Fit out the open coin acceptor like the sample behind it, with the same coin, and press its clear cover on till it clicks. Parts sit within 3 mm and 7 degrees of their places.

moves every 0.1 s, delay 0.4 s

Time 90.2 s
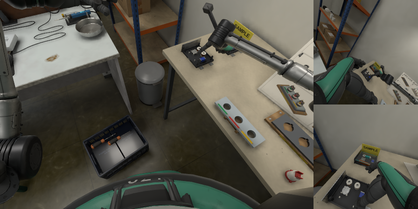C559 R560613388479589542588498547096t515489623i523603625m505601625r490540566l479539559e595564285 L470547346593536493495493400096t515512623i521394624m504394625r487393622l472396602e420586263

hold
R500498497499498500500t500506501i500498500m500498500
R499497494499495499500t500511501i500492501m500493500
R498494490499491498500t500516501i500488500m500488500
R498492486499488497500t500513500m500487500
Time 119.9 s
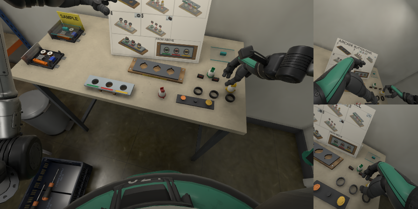C559 R565606339474597506518499598023t515528625i524566626m507566625r490541566l478539559e624529251 L470547346593536493495493400096t515512623i521394624m504394625r487393622l472396602e420586263

R525500551
R520500553501500499500
R514504554500499496500
R509508553500500493500
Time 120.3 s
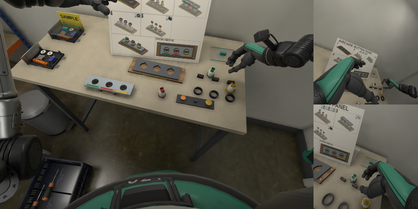C559 R574606358461592508518499598023t515528625i524566626m507566625r490541566l478539559e622538257 L470547346593536493495493400096t515512623i521394624m504394625r487393622l472396602e420586263

R506515546499500490500
R506519538499500487500
R506520528499500489500
R506518521
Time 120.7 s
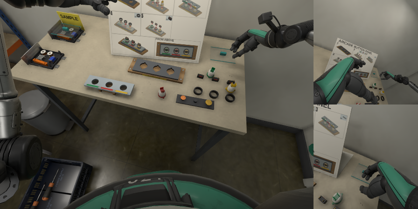C559 R582607378463593507517499599023t515528625i524566626m507566625r490541566l478539559e613552271 L470547346593536493495493400096t515512623i521394624m504394625r487393622l472396602e420586263

R505514514501501497500
R503510509
hold
R501501501
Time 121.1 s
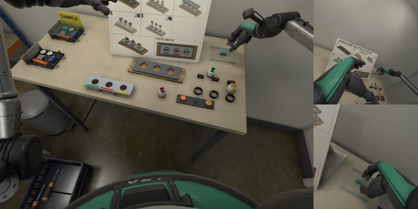C559 R584613391474596505516499599023t515528625i524566626m507566625r490541566l478539559e603557281 L470547346593536493495493400096t515512623i521394624m504394625r487393622l472396602e420586263

hold
hold
hold
hold
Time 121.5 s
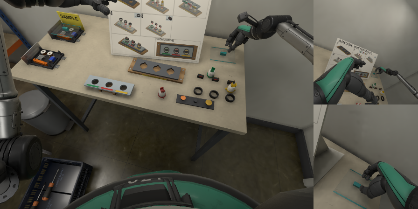C559 R586618395476597506517498599023t515528625i524566626m507566625r490541566l478539559e598559285 L470547346593536493495493400096t515512623i521394624m504394625r487393622l472396602e420586263

R501500499
hold
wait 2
R498501499
R495504498
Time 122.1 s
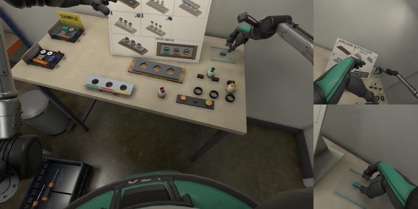C559 R586618395476597506517498598023t515528625i524566626m507566625r490541566l478539559e599559285 L470547346593536493495493400096t515512623i521394624m504394625r487393622l472396602e420586263

R492509497500501500500
R490512497
R492513498e497502502
R496511500
R499508500
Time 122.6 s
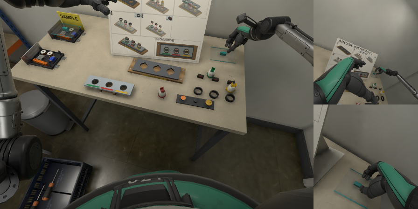C559 R585619395476597506517498598023t515528625i524566626m507566625r490541566l478539559e599559285 L470547346593536493495493400096t515512623i521394624m504394625r487393622l472396602e420586263

R499506499
hold
R500500500
Rt500505500i500496500m500497500
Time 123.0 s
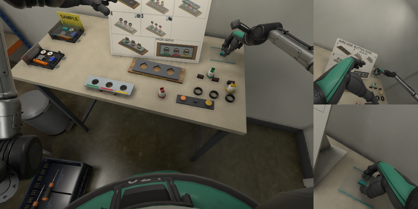C559 R582624395476597506518498598023t515528625i524566626m507566625r490541566l478539559e598560285 L470547346593536493495493400096t515512623i521394624m504394625r487393622l472396602e420586263

Rt500507500i500494500m500495500
Ri500494500
Rt500506500i500494500m500495500
Rt500506500i500494500m500495500
Rt500501499i499498499m500495500
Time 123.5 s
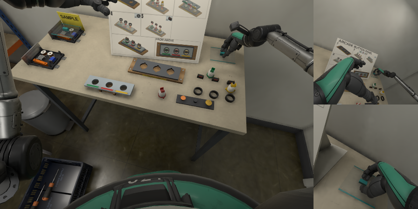C559 R582625394476597506518498598017t515532625i524563626m507564625r490541566l478539559e597561285 L470547346593536493495493400096t515512623i521394624m504394625r487393622l472396602e420586263

Ri499499499
Rt500508498i499495499m499498499
Rt501514496i499493498m499498498r500500498l501501498
Rt501517495i499492498m499496498r500500497
